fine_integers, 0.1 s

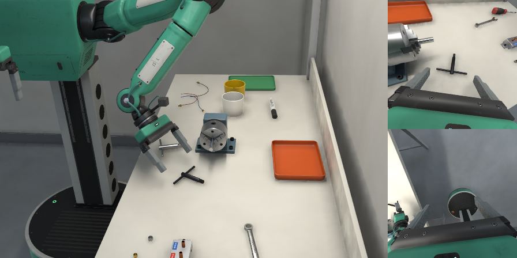R 569 100 303, 0 0 -100, 0 -100 0, 110. L 449 517 53, 33 62 -71, 88 -47 0, 110. Camera 1511 750 756, -86 -14 -49, -13 99 -5
56932,10031,30330,31396,0,-30,11000,44880,51715,5347,-22156,-13362,-9192,11000

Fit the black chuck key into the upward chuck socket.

56947,10044,30321,31405,-2,-14,11000,45251,52553,4413,-22153,-13363,-9192,11000
